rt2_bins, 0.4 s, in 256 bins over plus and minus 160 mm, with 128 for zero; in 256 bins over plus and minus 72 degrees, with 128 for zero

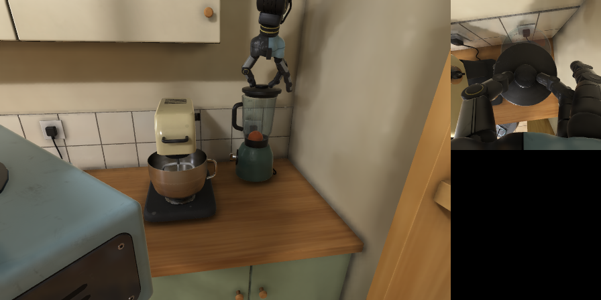R 952 218 1320, 32 24 -92, 57 -82 -1, 44, tips 0 -35 175, 30 95 176, 0 32 177, -30 95 176. Camera 102 -230 1454, 75 54 -39, 59 -81 1

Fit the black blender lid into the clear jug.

0 133 131 128 128 128 128 206 128 128 128 128 128 128 128 128 128 128 128 128
